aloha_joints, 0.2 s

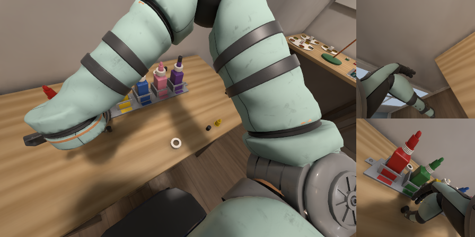R joints 133 35 -104 119 -134 97 -75, 469 -9 46, 0 0 -100, 94 -35 0, 28, tips 13 19 104, 18 60 105, 3 59 105. L joints 117 115 -61 120 131 -112 88, 441 388 284, 0 0 -100, -95 -30 0, 81, tips 13 10 103, 18 -89 104, 3 -90 105. Torso joints 119. Base. Camera 216 -45 406, 38 -42 -83, -53 -83 17
[2.043, 2.007, -1.065, 2.101, 2.295, -1.959, 1.530, 1.00, 0.013, 0.010, 0.103, 0.018, -0.089, 0.104, 0.003, -0.090, 0.105, 2.320, 0.609, -1.817, 2.082, -2.346, 1.693, -1.316, 0.35, 0.013, 0.019, 0.104, 0.018, 0.060, 0.105, 0.003, 0.059, 0.105, 0.119, 0.000, 0.000, 0.000]

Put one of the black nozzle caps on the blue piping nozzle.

[2.043, 2.007, -1.065, 2.100, 2.295, -1.959, 1.530, 1.00, 0.013, 0.010, 0.103, 0.018, -0.089, 0.104, 0.003, -0.090, 0.105, 2.313, 0.607, -1.822, 2.085, -2.356, 1.691, -1.307, 0.35, 0.013, 0.019, 0.104, 0.018, 0.060, 0.105, 0.004, 0.059, 0.106, 0.119, 0.000, 0.000, 0.000]
